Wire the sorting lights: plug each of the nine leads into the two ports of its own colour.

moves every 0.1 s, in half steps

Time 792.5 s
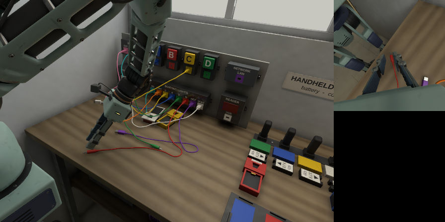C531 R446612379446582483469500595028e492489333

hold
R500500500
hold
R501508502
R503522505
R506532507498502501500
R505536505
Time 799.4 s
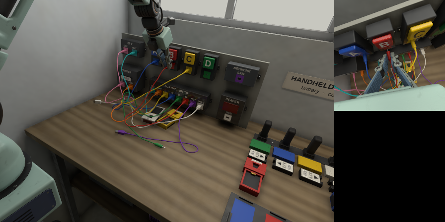C531 R506569464530583548585500447011e451473360

R506502509
R506500509
R505498511
R508498514501500498500
R509496516503500497500
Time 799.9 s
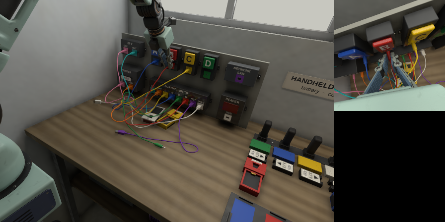C531 R508569466530583547585500447011e452474362

R509496516506500498500
R511496518
R512494522505500497500
R513494525507500494500
R516492529
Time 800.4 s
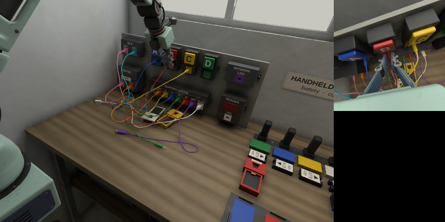C531 R508569467530583547585500447011e453475363

R515492527
R501502502500500500500
R501504502
hold
hold
